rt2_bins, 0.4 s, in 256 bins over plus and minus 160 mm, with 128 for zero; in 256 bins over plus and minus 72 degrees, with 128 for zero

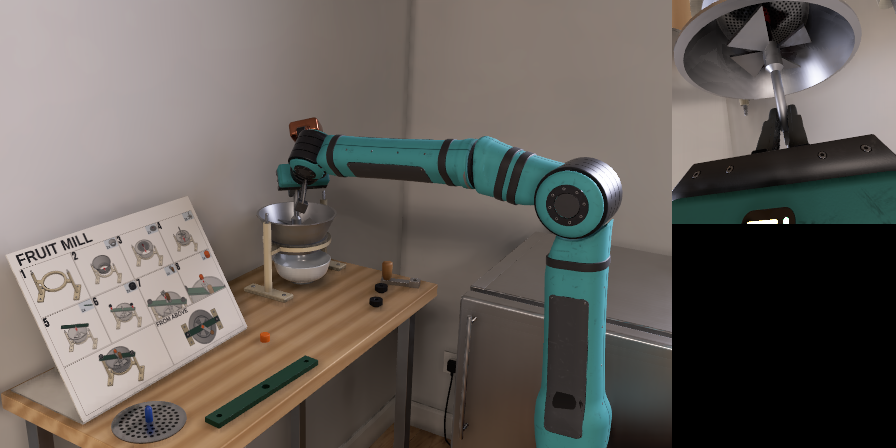R 653 -424 223, 31 -75 -58, 92 38 0, 12. Camera 319 1207 689, 14 -94 -31, -99 -15 1

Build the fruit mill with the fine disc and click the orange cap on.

0 127 128 120 128 128 128 255
